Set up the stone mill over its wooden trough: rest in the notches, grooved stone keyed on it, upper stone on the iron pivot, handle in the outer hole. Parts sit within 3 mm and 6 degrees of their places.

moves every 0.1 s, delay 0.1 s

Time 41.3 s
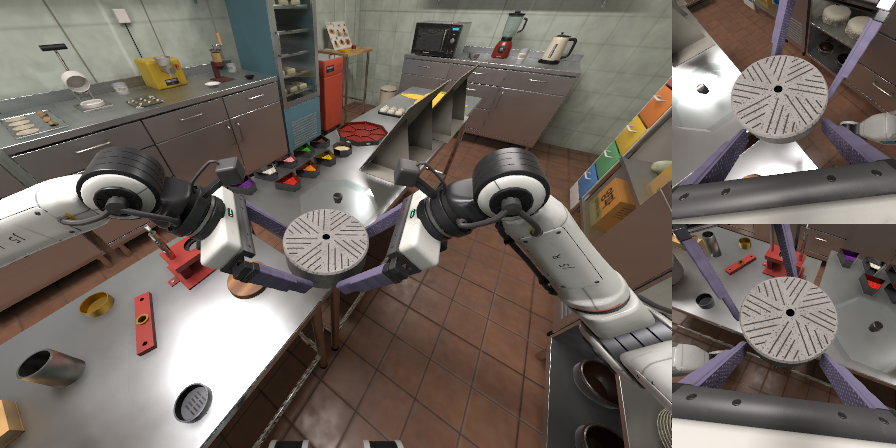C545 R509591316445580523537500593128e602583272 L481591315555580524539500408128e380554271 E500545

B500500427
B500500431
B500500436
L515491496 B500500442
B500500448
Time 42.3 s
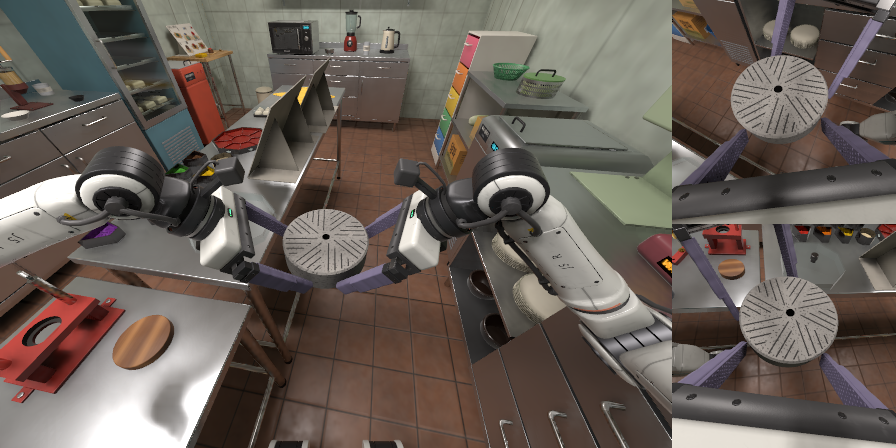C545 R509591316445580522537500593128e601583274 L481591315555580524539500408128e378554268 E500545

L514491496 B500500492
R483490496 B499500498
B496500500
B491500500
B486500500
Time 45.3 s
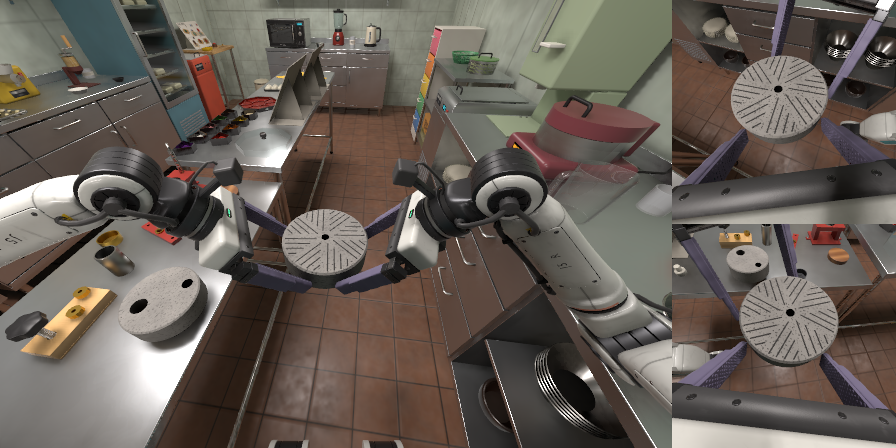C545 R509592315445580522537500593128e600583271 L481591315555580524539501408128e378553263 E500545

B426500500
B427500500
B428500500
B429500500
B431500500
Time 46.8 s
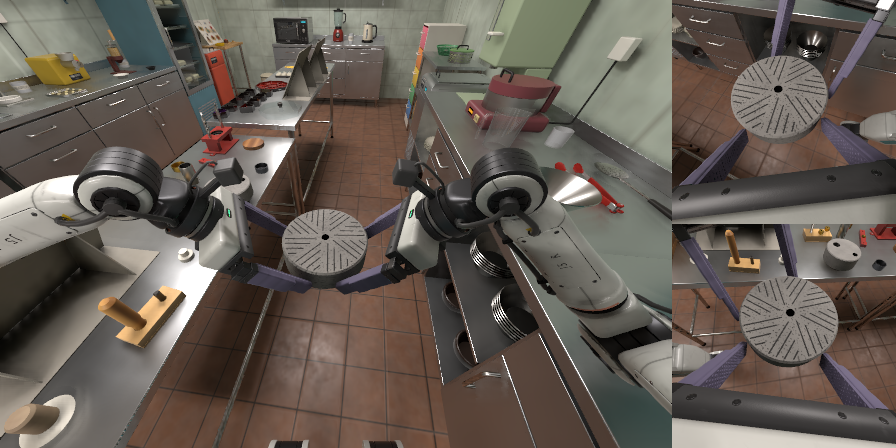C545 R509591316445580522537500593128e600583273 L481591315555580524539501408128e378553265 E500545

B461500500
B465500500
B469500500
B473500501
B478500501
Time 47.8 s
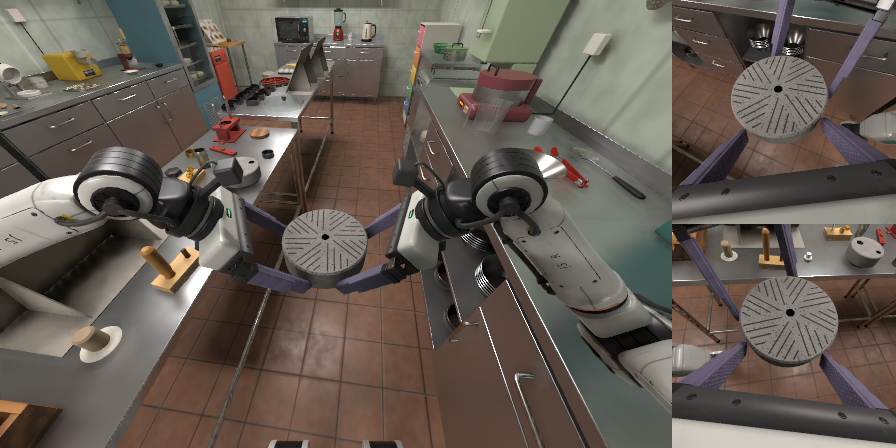C545 R509591316445580522537500593128e600583275 L481591315555580524539501408128e378553267 E500545

B501500506
B503500514
B505500522
R483489496 B506500530
B508500537
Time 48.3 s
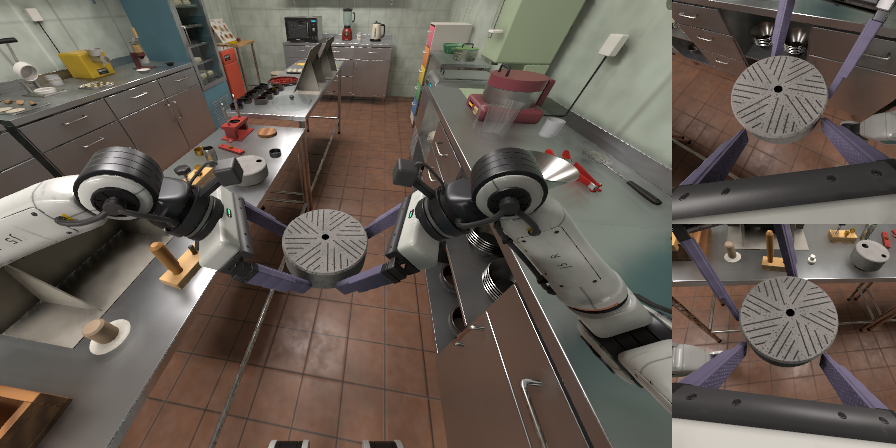C545 R509591316445580522537500593128e599583277 L481591315555580524539501408128e377553266 E500545

L515491496 B509500544
B511501551
B512501557
L515491496503504494500 B513501563
B514501568
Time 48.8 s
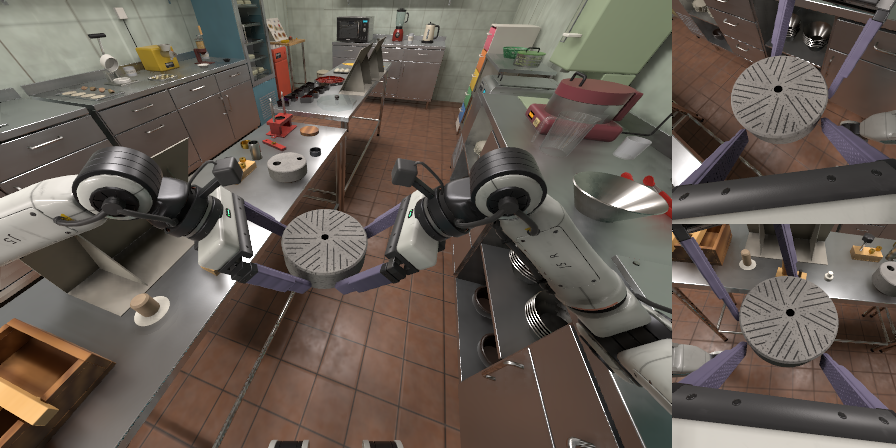C545 R508591315445580522537500593128e600583275 L481591315555580524539501408128e378553267 E500545

R484489496 L515491496 B515501572
L515491497502504495500 B516501575
B517501578
R484489496 B517501580
B517501581
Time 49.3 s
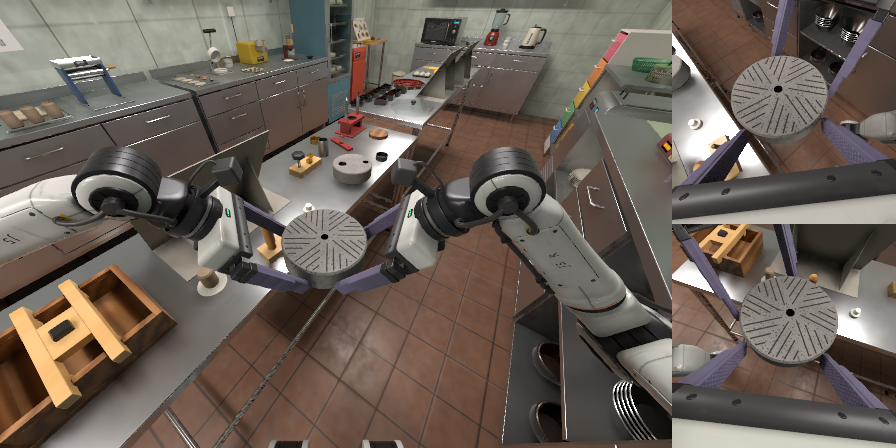C545 R508591315445580522537500593128e598583279 L481591315555580524539501408128e376553264 E500545

B517501581
B517501581
B517501580
B517501578
B516501575
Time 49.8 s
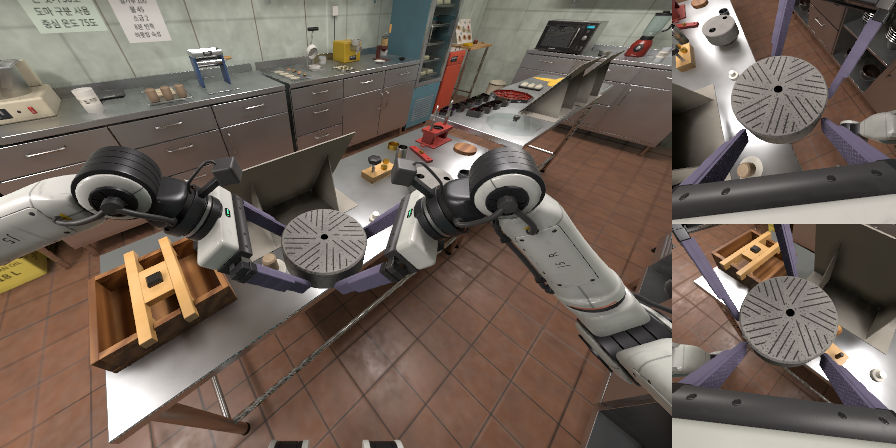C545 R508591316445580522537500593128e598583279 L481591315555580524539501408128e376553264 E500545

B515501572
L516491496 B514501568
B514501562
R485489496 B512501556
B511501551
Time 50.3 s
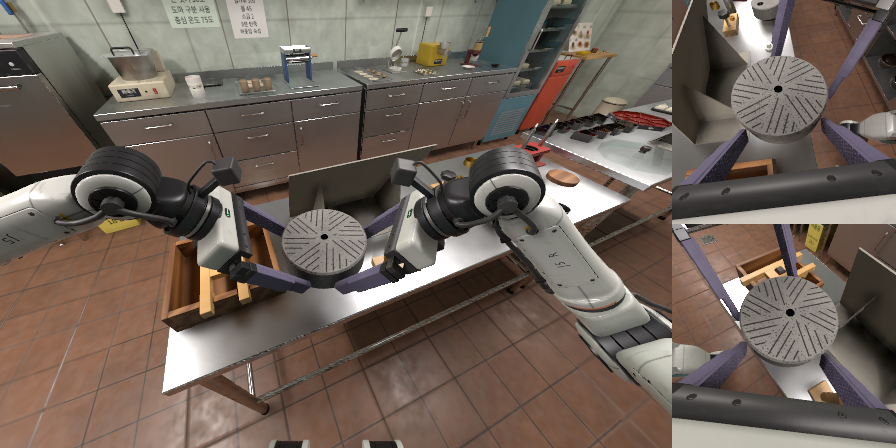C545 R508591315445580522537500593128e598583278 L480591315555580524539501408128e377553265 E500545

L517491496 B509500544
B508500537
B506500529
R485489496 B505500522
B503500514
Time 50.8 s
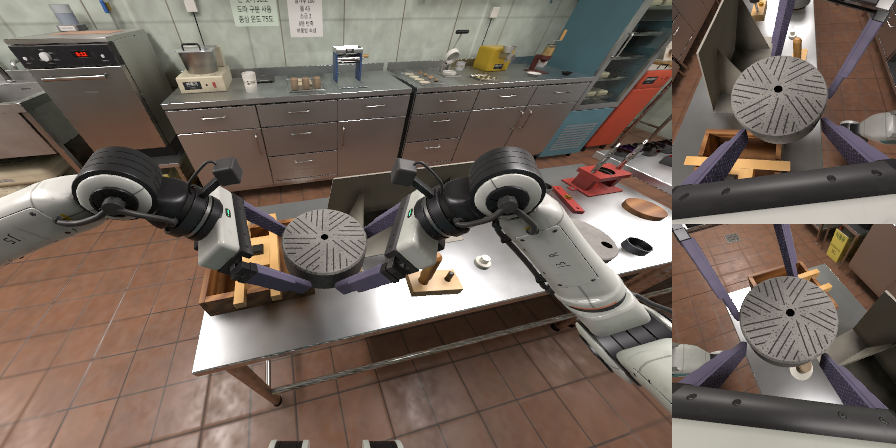C545 R508591315445580522537500593128e599583276 L481591315555580524539501408128e377553266 E500545

R486489496 L517491497
hold
hold
hold
hold
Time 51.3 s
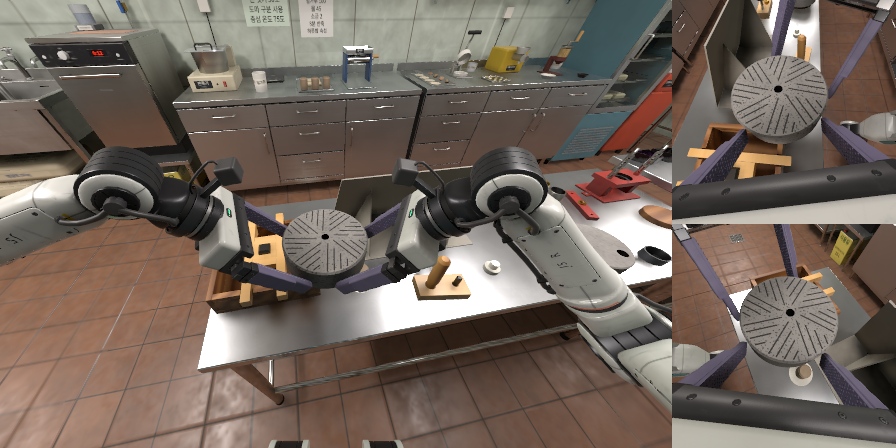C545 R509591316445580522537500593128e600583275 L481591315555580524539500408128e378553267 E500545

R482491497503496506500 L513493498503506494500
R477493499503498505500 L509495501503507493500
R469497501503501505500 L502499505502510494500
R461499504503504506500 L495502510502514494500
R454502507503507507500 L489504514502516494500
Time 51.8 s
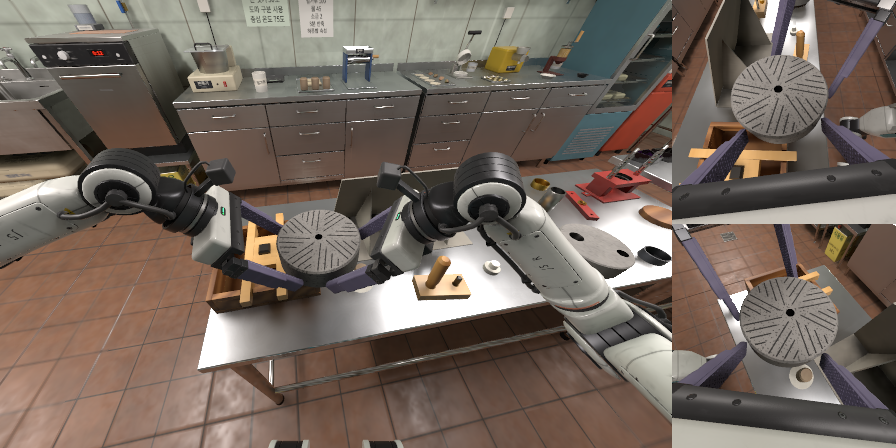C545 R502594317448581527545499589128e594584278 L475594320558580518531499405128e376554264 E500545

R449502510503508507500 L484505516502517494500
R447501512503508506500 L483505516502517495500
R446500513503508506500 L483506516502517495500
R446499514503508507500e455507507 L484505516502518495500
R446498515504508507500e455505504 L485505516502518495500
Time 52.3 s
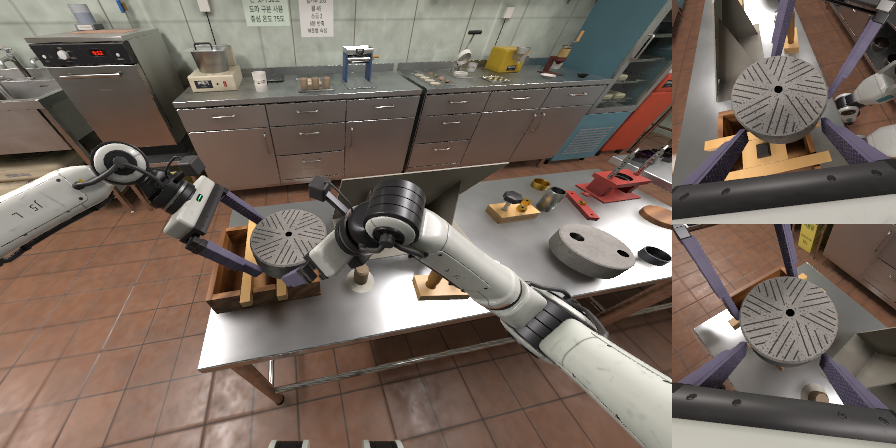C545 R484601323455581537563500577128e578587283 L458601331561579504509498400128e377556264 E500545

R447497515504509507500 L486505515501518495500
R449497515504509507500e461494506 L487505515501518495500
R454496514504508506500e470488509 L492505512501517495500
R460494512505507506500e477485510 L497503509501516495500
R469491509505504507500e485488507 L504500503501513495500
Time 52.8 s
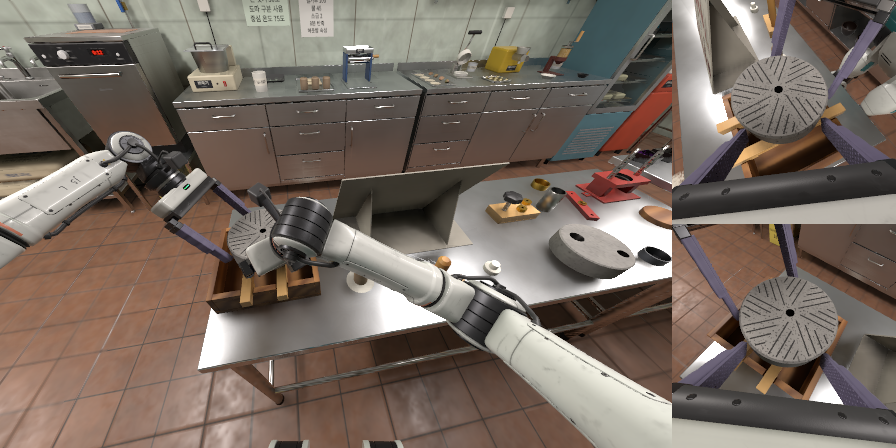C545 R463608329466582547581500558128e554584287 L440608344560579488483497401128e388557277 E500545

R477489508505500507500e493492505 L510497498501510495500
R483487506505498506500e498495503
R486485505
L517492492
hold
hold
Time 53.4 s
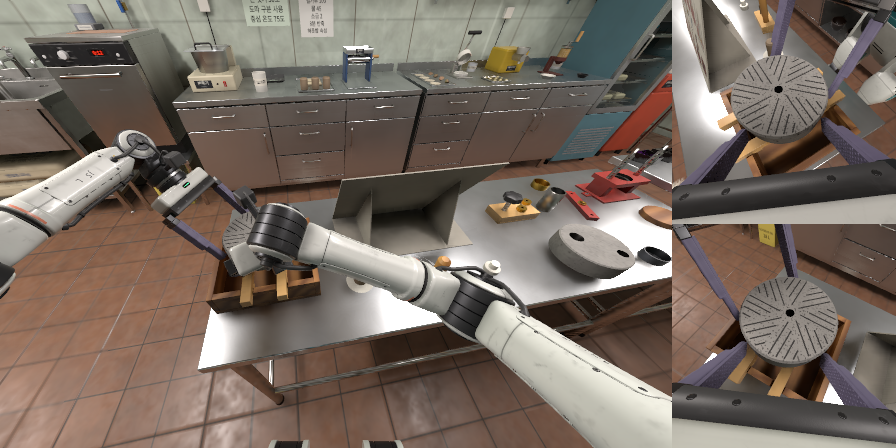C545 R461609329468582548583500555128e551582288 L438609345559580486479498402128e390557280 E500545

R487487505504496507500 L518494492500505495500
R488488506e507496504 L518496492499505495500
R488489506e508493506 L518498492
R487490505e506494505 L518498492
R487491505e505497502 L518499491
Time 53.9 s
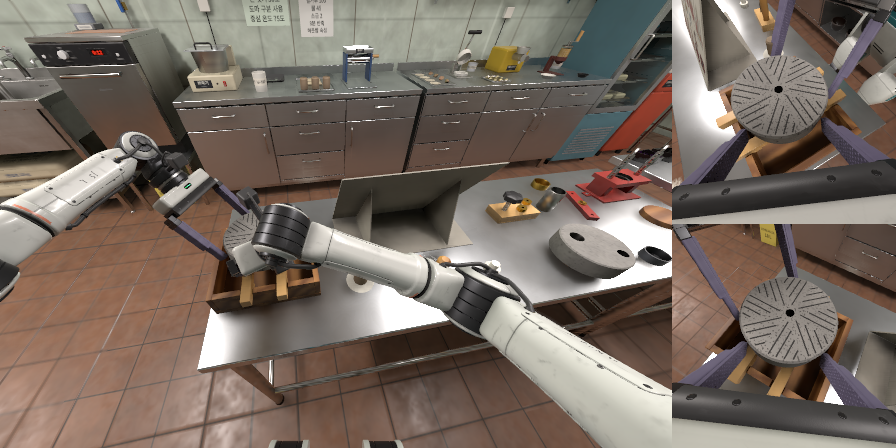C545 R461610330467582547583502556128e553581289 L438610345558580485480496402128e391557280 E500545

R487491505 L518499492
R487491506 L518499492
R487494505 L518502492
R487496505 L518504492
R487499505 L518506492
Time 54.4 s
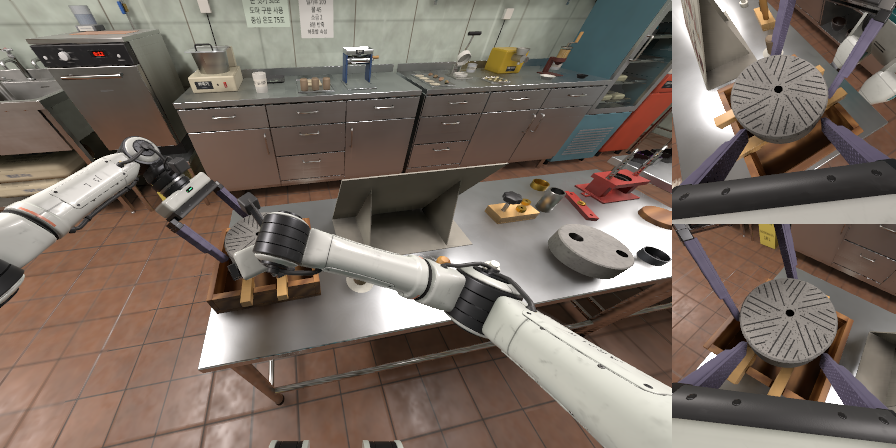C545 R461612330467581549583500555128e554581290 L438613346559579485480497402128e391558281 E500545

hold
hold
R487499505500496506500
hold
R487498505 L518503492
R487490505500496505500e502492506 L518495492
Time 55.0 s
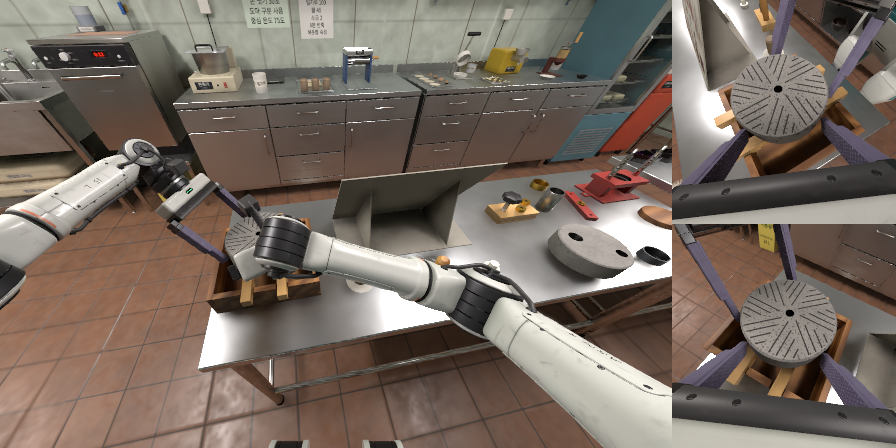C545 R460612331467580550583500555128e554582290 L438613346560579486480498402128e391559281 E500545

R488482505e503483511 L518486491499505496500
R489480505502493505500e507486509 L518484490500502495500
R490480506504490506500 L519485488500499494500
R490484505504487506500 L519490486500496494500
R490485507505484506500 L519491487500494494500
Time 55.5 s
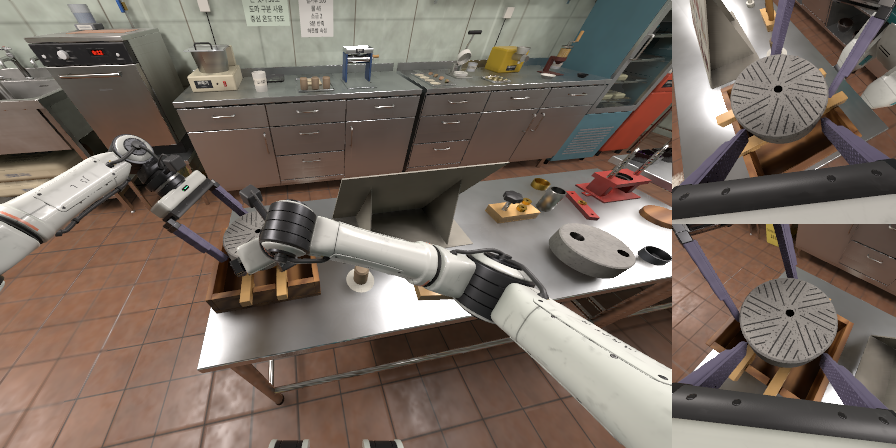C545 R462610330463582544578502563128e558576292 L438610344560580491488497401128e386558275 E500545

R489484507505483507500 L520490486500492494500
R489483505505481507500 L521490486501491494500
R488483505505480506500 L522490486501490494500
R487484504505480506500 L523489486501489493500
R486485503505480507500 L524488487501489493500
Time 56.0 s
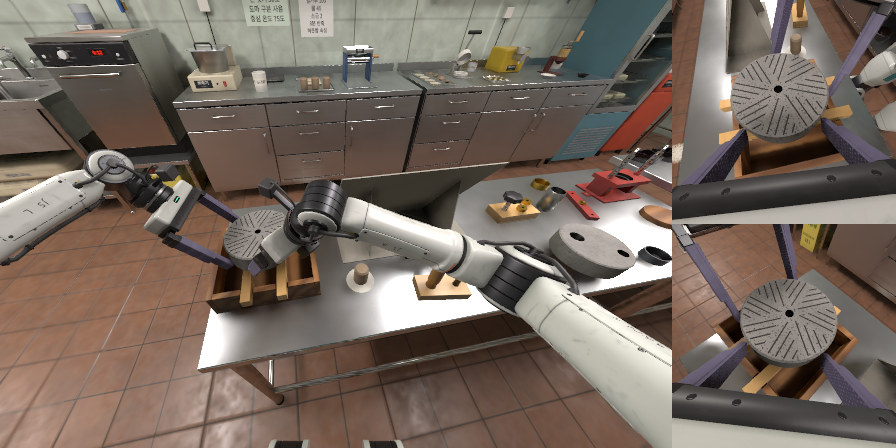C545 R465609333452582531557502582128e568573293 L438611340559580509517498401128e376558262 E500545

R485484503504479507500 L525488488501489493500
R484485502504480507500 L525487490502489493500
R483485500504481507500 L525487491502490493500
R482485499504482507500 L526487492502492493500
R481485498503483507500 L526486494503493493500
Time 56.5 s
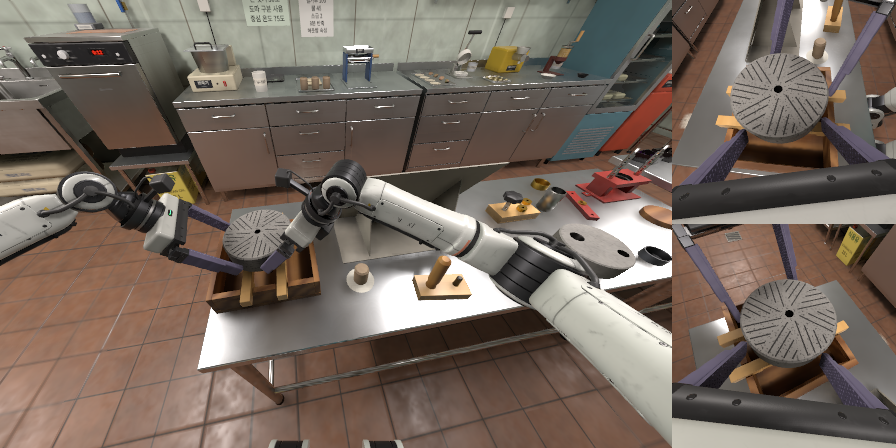C545 R467609337445582517531502595128e571570295 L439610336555580525545498411128e370555251 E500545

R481486496503485507500 L525487495503495493500
R480486494503488507500 L524487497503497493500
R480487493502491507500
L523487501504503494500
L523487501
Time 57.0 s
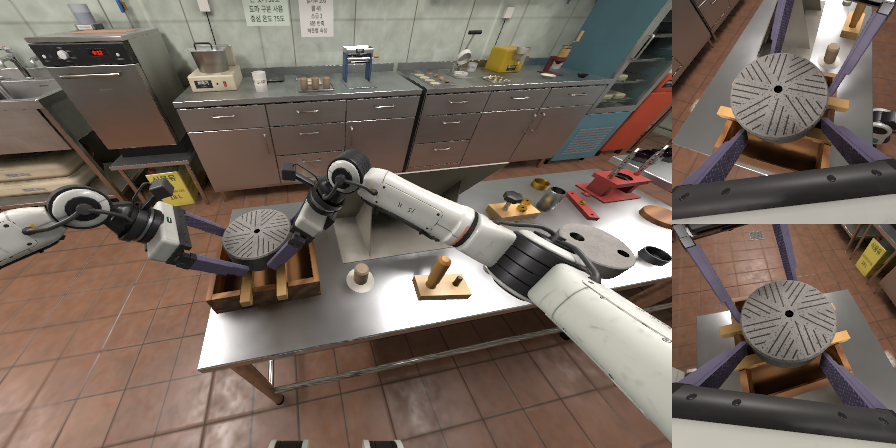C545 R467608339443582510519502598128e570568295 L440610334551580532555498417128e368553247 E500545

hold
hold
R480488490501495508500 L522487501503505495500
R480489490501495509500 L523487501
R480491490501495509500 L523489501503505495500
R480493490 L523491501
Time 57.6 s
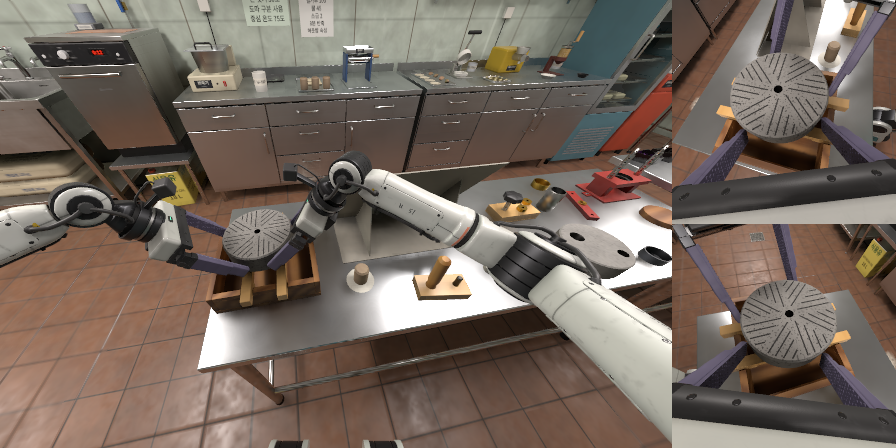C545 R467609339442581509519502598128e570570295 L440610334550581531555497417128e368553248 E500545

R479494490 L523493501
R479494490 L523494501
R479493490 L523493501
R479493490 L523493501
R479493490 L523493501
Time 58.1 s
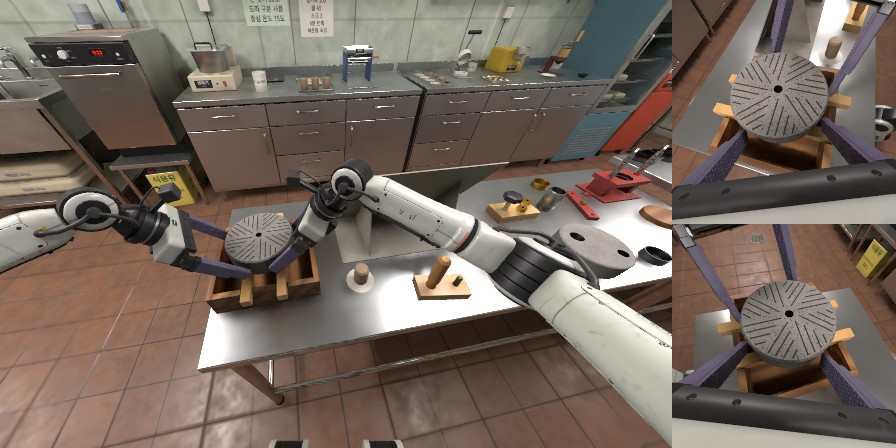C545 R467612339441580509519503598128e571571294 L440614334549581530555497417128e369554248 E500545

R479493490 L523493501
R479491490
hold
hold
hold
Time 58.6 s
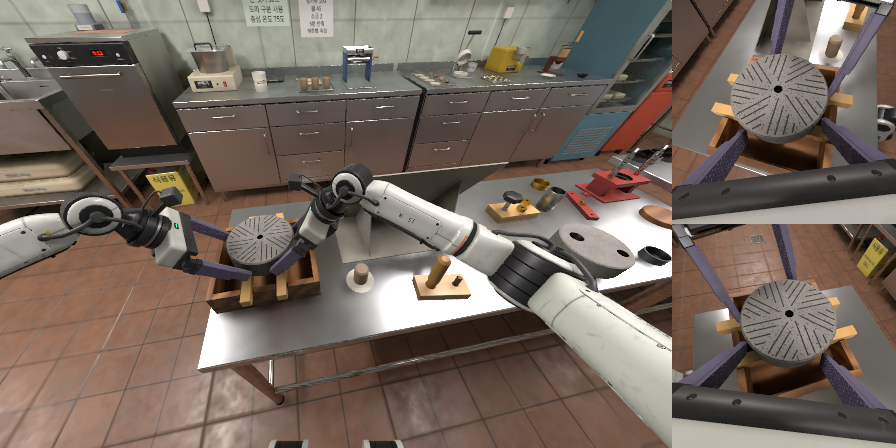C545 R468614339441580509520504598128e571572294 L440615334550581531555498417128e369554248 E500545

R481492491502495505500 L520493500502504495500
R485494492502496503500 L516495499501504496500
R490496495502497501500 L511497499500503497500
R495497497502497500500 L506498500500502497500
R500498499501498500500 L500499499500501497500
R506497499501499499490 L495499498
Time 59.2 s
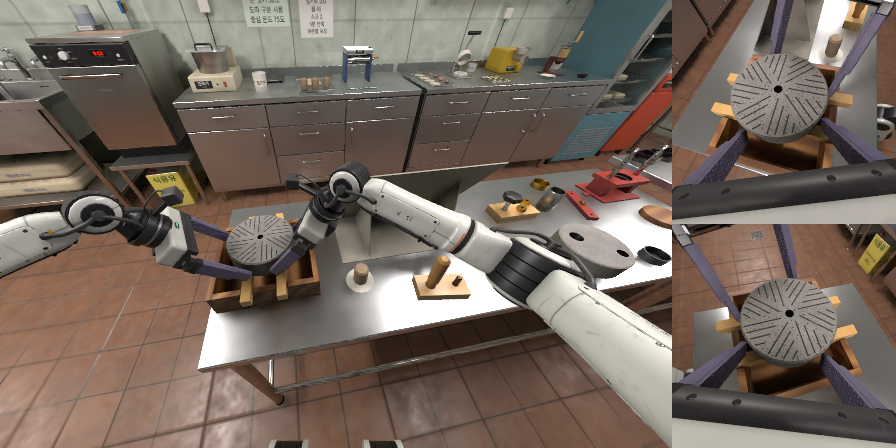C545 R468614339443582509520503598128e569571295 L440615334550581530555498416128e369555249 E500545

R515488494501501498490 L491493496500500499500
R524480488501503498460 L490486494500500500503
R532482479500506497460 L490481492500500500500
R538488472500510496460 L490479492500499500500
R542491472500511496460 L498477494501498499500
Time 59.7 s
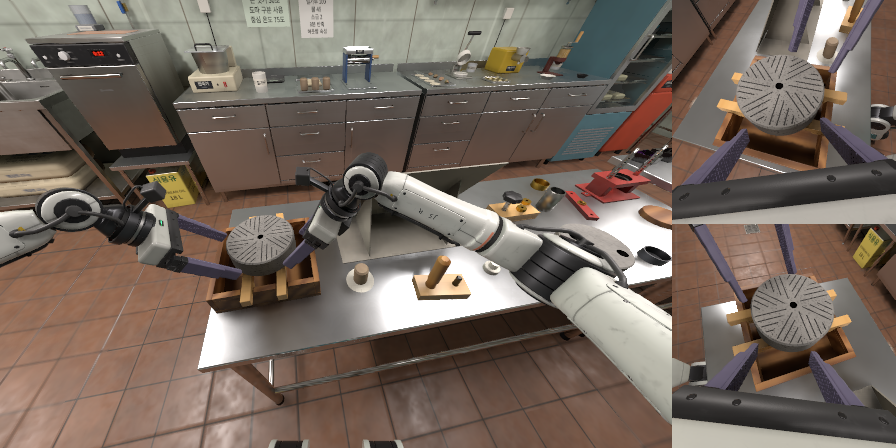C545 R477608334447584512525501597082e579569294 L436610332551581531555497417125e367551245 E500545

R546492475499511496478 L509477496
R548492479499510497500 L517480498501499499500
R549491482500510498500 L522483499502499499500
R550491485500510498500 L524484498502500498500
R551493487500510498500 L524484497503500497500e502498506
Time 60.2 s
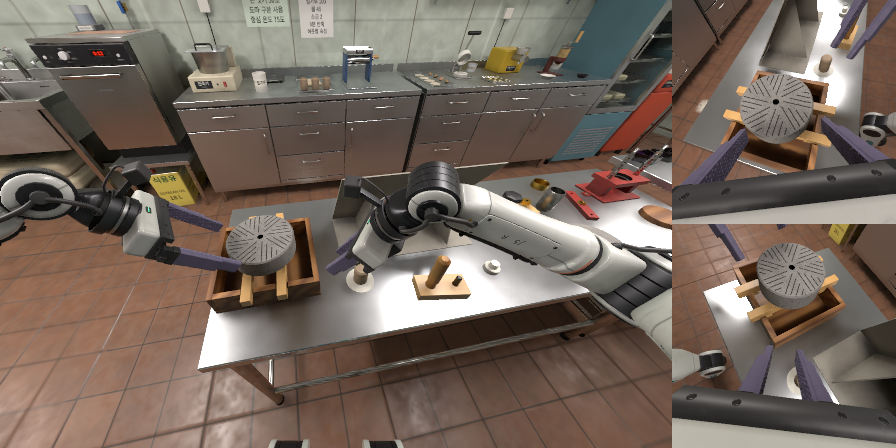C545 R502602321455586524544499590040e602567285 L441598330551579534557498418128e366549244 E500545

R551494489501510498500 L524485496503500497500e500497503
R552494491501510499500 L524486494503500496500
R552495493501510500500 L523485492504500495500
R552496495501510500500 L521486491504500495500
R553497496502510501500 L512491494503500496500
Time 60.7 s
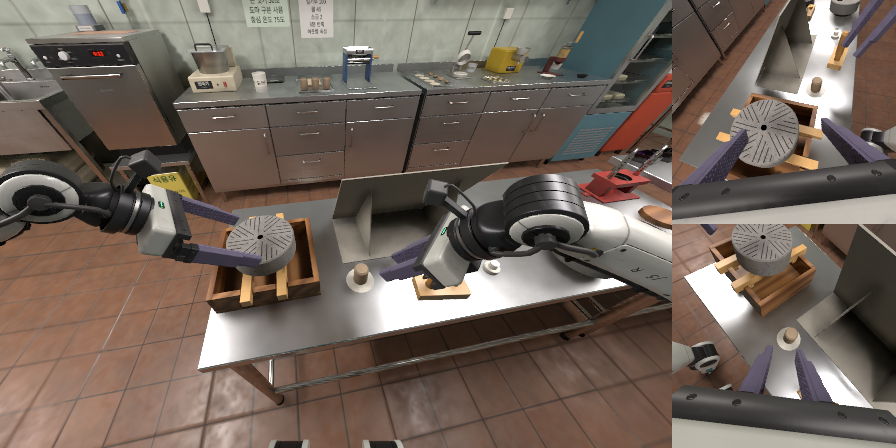C545 R530599316461586534561496579040e624560265 L454590327556573539557500418128e366548245 E500545

R553499498502511501500 L504497498
R552502500503511502500
R552504503503511503500
R551509505504511504500
R548514508505512505500
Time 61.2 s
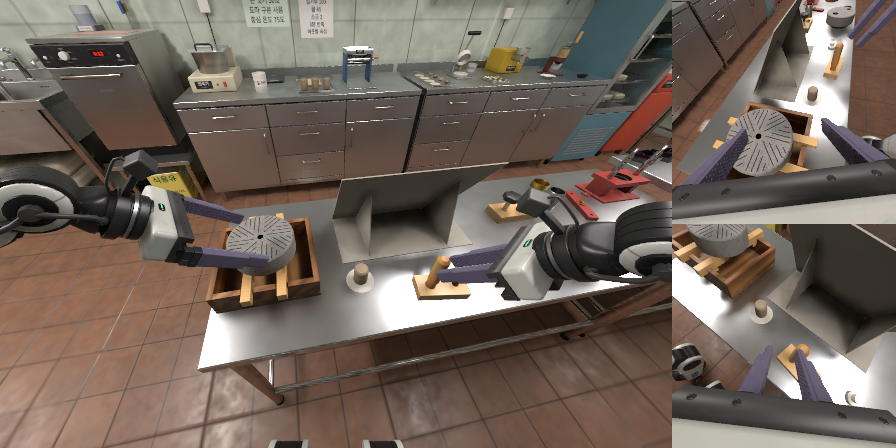C545 R562600316467582547577495564040e639539229 L458588326558570541557500418128e366548244 E500545

R540522512506513506500
R531528515507513506500
R518530514506510506500
R506527511505507506500
R500516507
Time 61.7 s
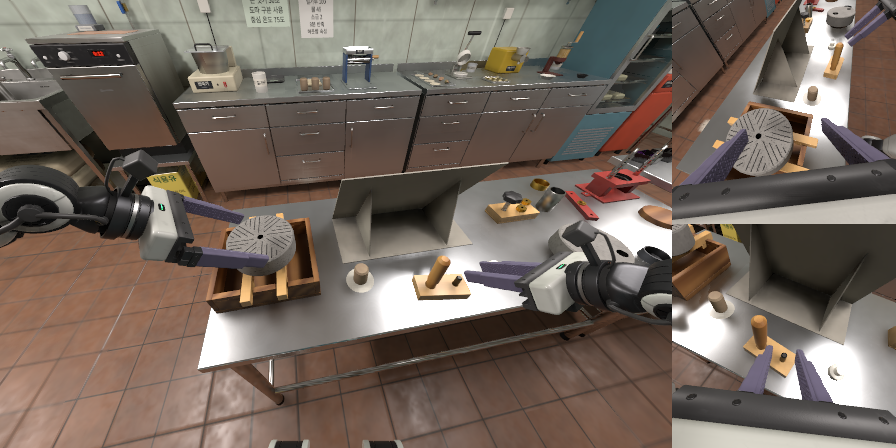C545 R579613323469572562589499546040e639535225 L457588325558570541557500418128e366548244 E500545

R500505502
R500500500500501500500
hold
hold
R498510503
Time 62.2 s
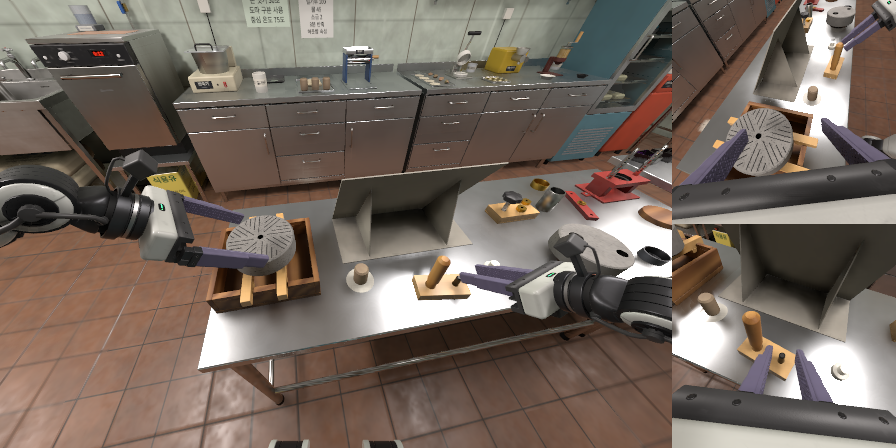C545 R579616324469571564590500543040e639536225 L457588326558570541557500418128e366548244 E500545

R496519507
R497520508
R497517507
R497515505
R498513504
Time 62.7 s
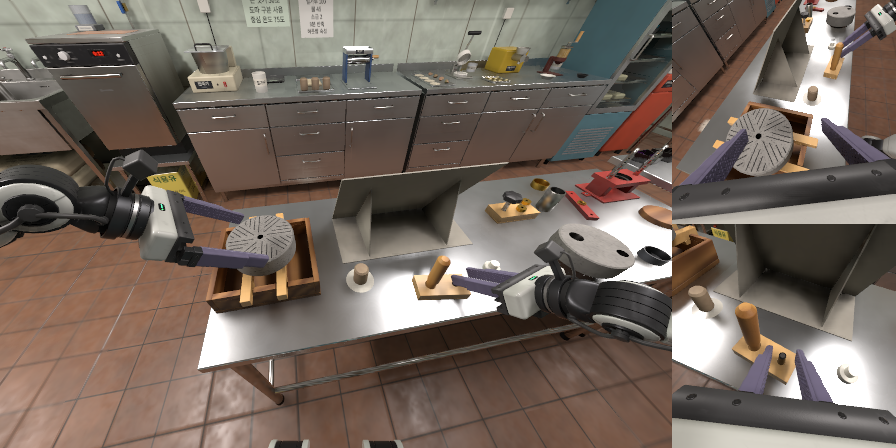C545 R577625327469571564590500544040e638544231 L457588326558570541557500418128e366548244 E500545

R499507502
R500502501
hold
R500499500500500500460
hold
hold
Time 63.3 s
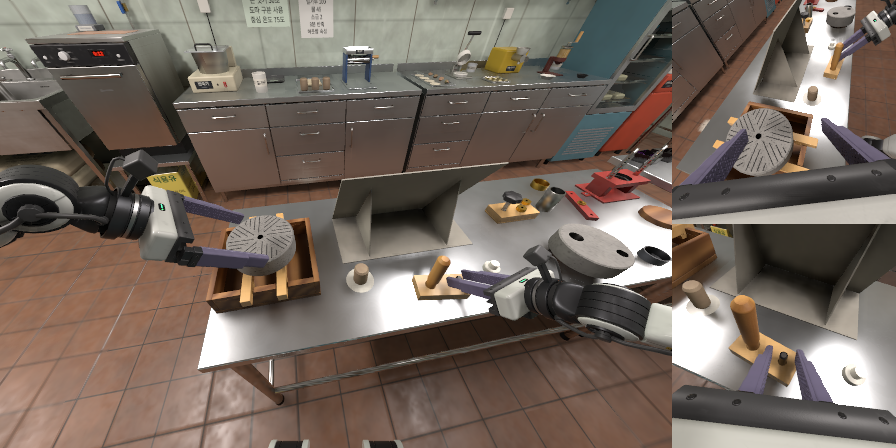C545 R576627328469571564590500543040e638545232 L457588326558570541557500418128e366548244 E500545

hold
hold
hold
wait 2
R500499500
R500491500
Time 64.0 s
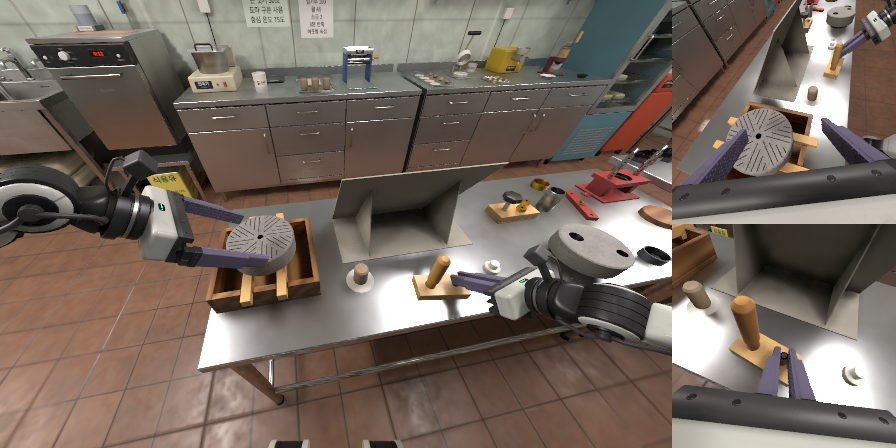C545 R576627328469571564590500543013e638545232 L457588325558570541557500418128e366548244 E500545

R500481500
R500472500
R499469500
R499481500
R500494501
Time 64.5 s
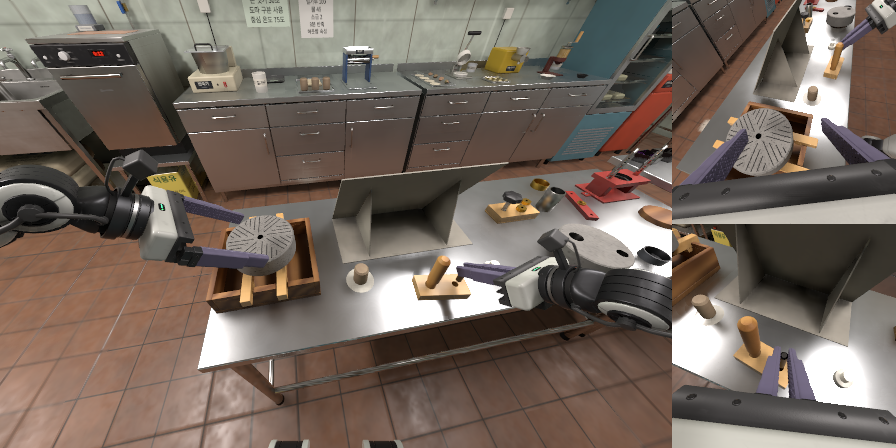C545 R576615328469571564590500543013e639540228 L457588326558570541557500418128e366548244 E500545

hold
R500500500
R499497501 L498500501499499500500
R492483512500498500500 L486501506498496501500
R483468523499497500500 L474502510497493503500
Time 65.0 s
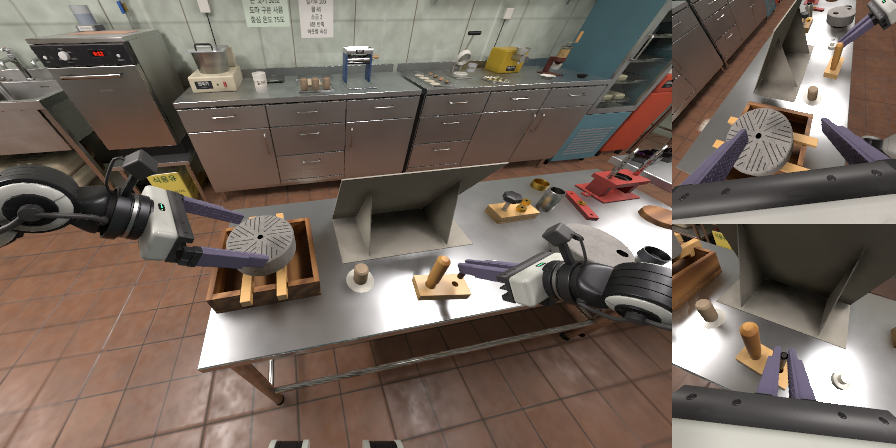C545 R576614328469571564590500543013e639540228 L457588326558570541558499418128e366548244 E500545

R476463526499496500500 L468502509498492502500
R470464524499496500500e494518533 L468501506499492501500
R465466520500496500500 L467500503500493501500
R461469518500496499500 L467499502500493500500
R457474514500495500500 L467499500501494499500
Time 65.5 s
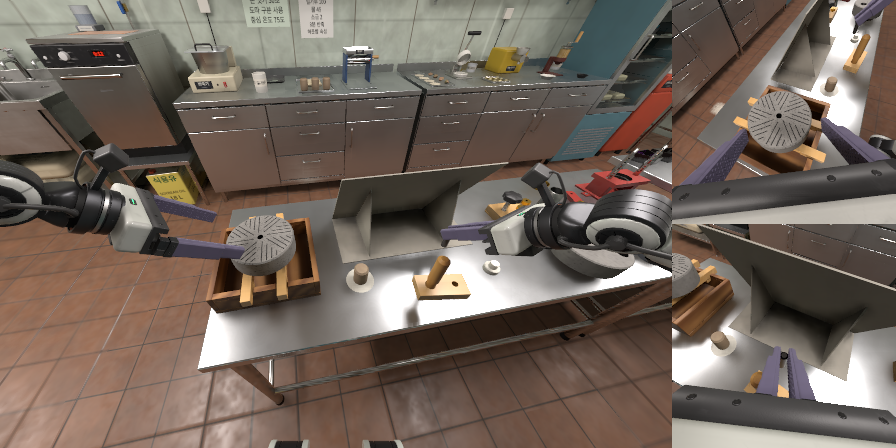C545 R562596340465572560587501550013e636549243 L441589329550573546569499427128e364544237 E500545

R454477512500495500500 L467499499502494499500
R452480510501496500500 L468498498502494499500
R450483507501496500500 L470498498502494499500
R449486505501495500500e470503541 L481499499
R449487504501495499500e469499539
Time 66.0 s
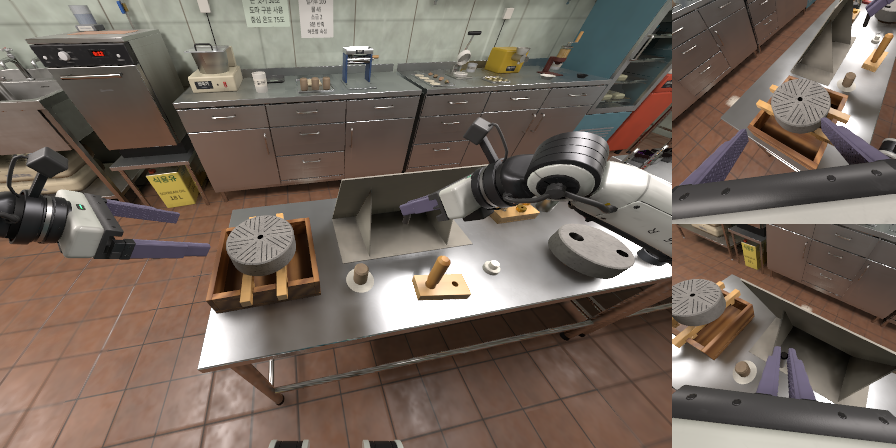C545 R534583346460572556582500558013e620556272 L422588329545571554577500436128e363535222 E500545

R449490502500495499500
R448493500500495500500
R447495499501496500500
R447496498501496500500
R447498497501495500500
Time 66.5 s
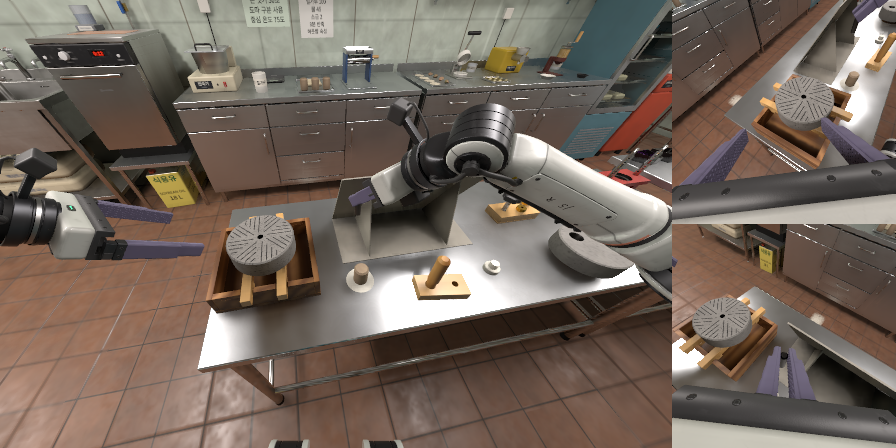C545 R505579347456572553576498565013e599556290 L422587329545571554577500436128e363535222 E500545

R448500497501494500500
R448502496501494500500
R447504496501495501500
R447506495501494501500
R448509495501494501500
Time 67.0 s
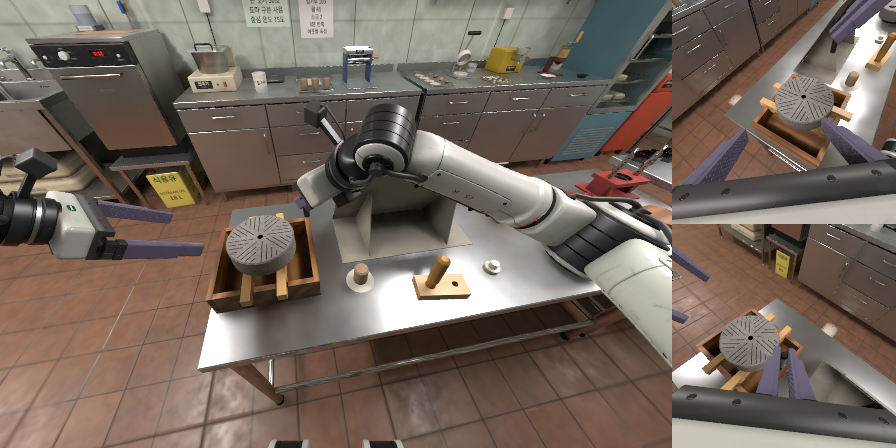C545 R476580345451572549569498572013e576556299 L422587329545571554577500436128e363535222 E500545

R450514495501493501500
R454520496501492501500
R466525500500492502500
R479525502499493503500
R491517502500495502500
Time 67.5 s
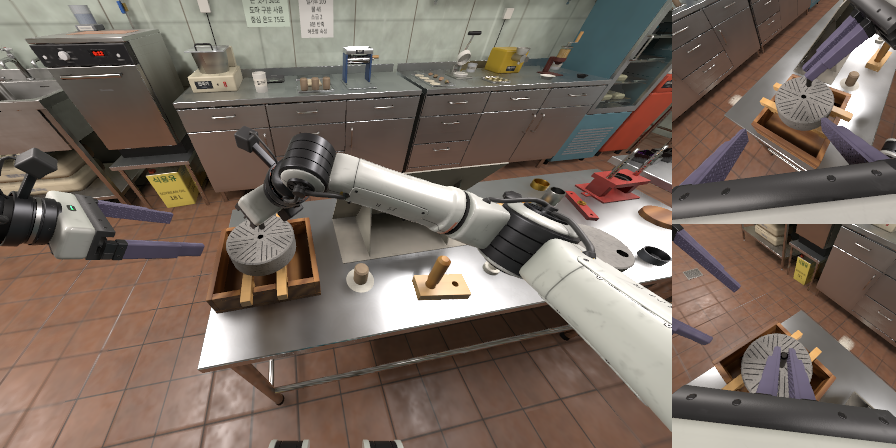C545 R453589343445571543560498580013e562559300 L422587329545571554577500436128e363535223 E500545

hold
hold
R501500500
R501500500499500500500
hold
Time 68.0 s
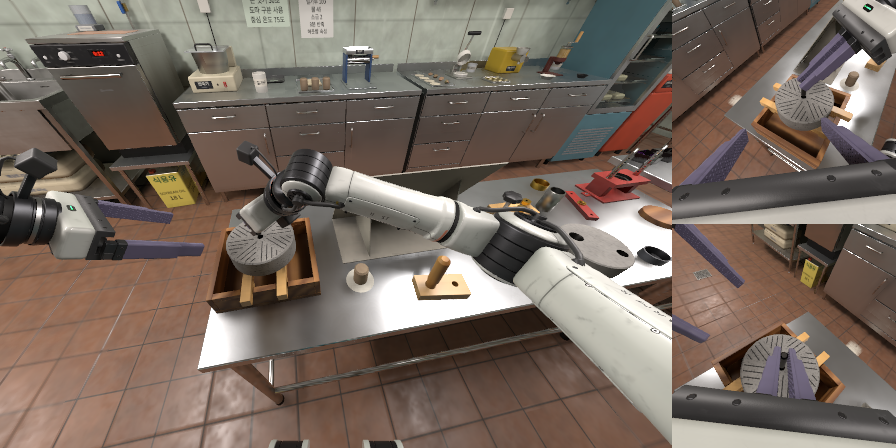C545 R451593343442570540556499583013e562562299 L422587329545571554577500436128e363535222 E500545

R501502501
R501506501499501501500
R502509500
R501510500500500500500
R500511500
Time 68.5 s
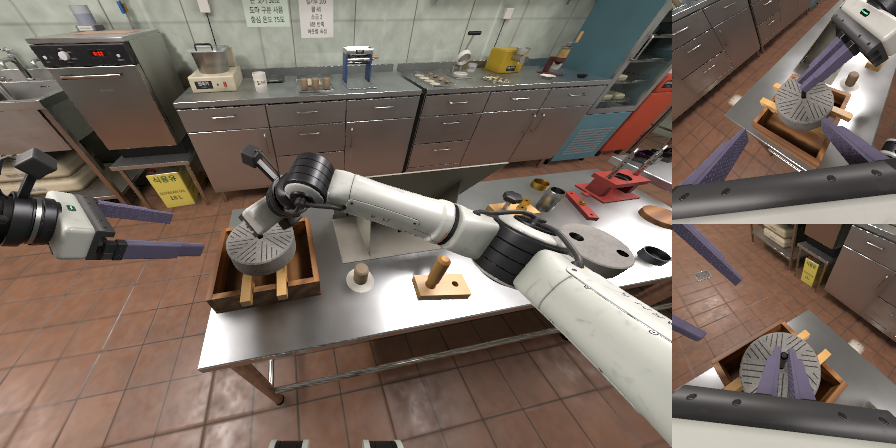C545 R451595343441571540557501582013e562563298 L422587329545571554577500436128e363535222 E500545

R500514500
R500514500
R501512500
R501508500
R500504500
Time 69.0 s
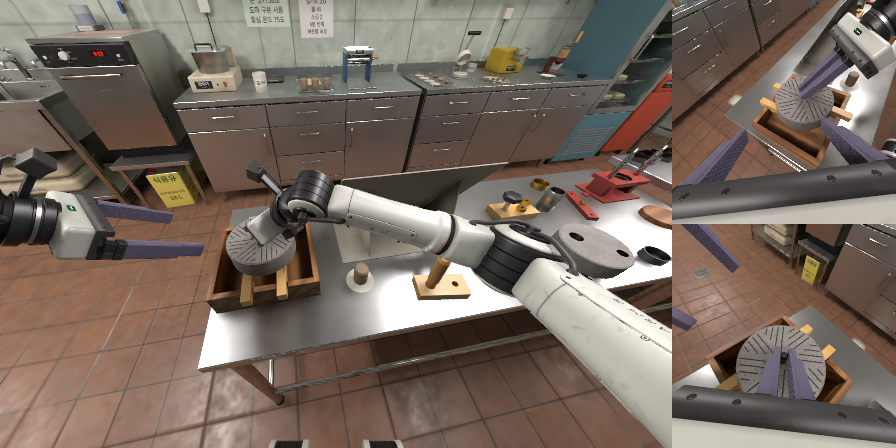C545 R451602343441570540556500583013e563567297 L422587329545571554577500436128e363535222 E500545

hold
hold
R500502500499500500537
hold
hold
R500502500500500499500
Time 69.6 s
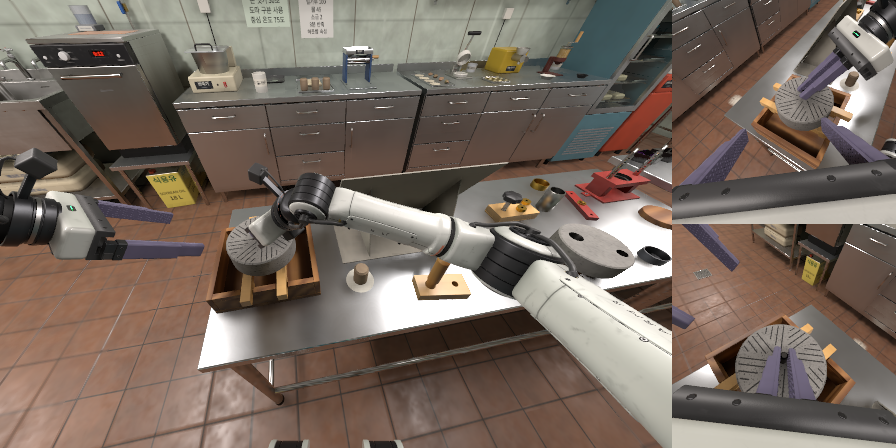C545 R451603343441570539556501583022e563567297 L422587329545571554577500436128e363535223 E500545

hold
hold
R502493498 L506494500499501501500
R506479496 L518484500498502503500
R518476494500500500540 L526477500498502504500
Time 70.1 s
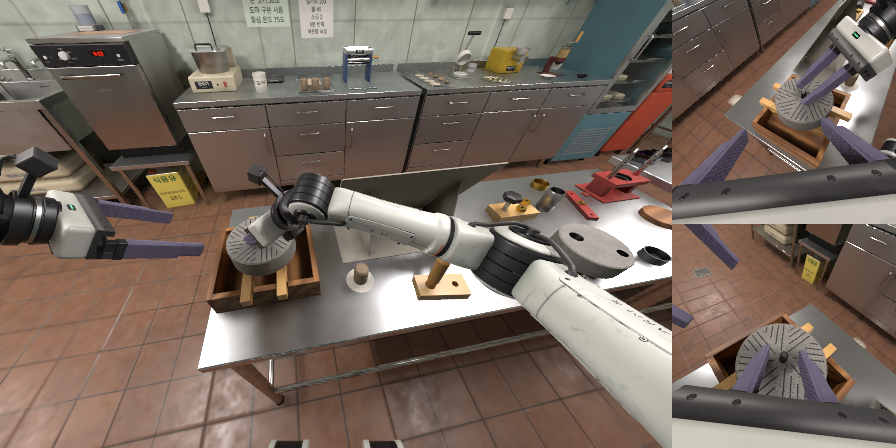C545 R452601343442571540556500583050e564566298 L424586329545572553576500435128e363537225 E500545

R534486492500500500540e534493499 L527476500498502504500
R545495491500500500540 L527476500498503503500
R548498490500500500540 L528475500498504502500
R548500488499500500540 L528475499499504501500
R549501488499500500538 L528474499499505500500e508503532
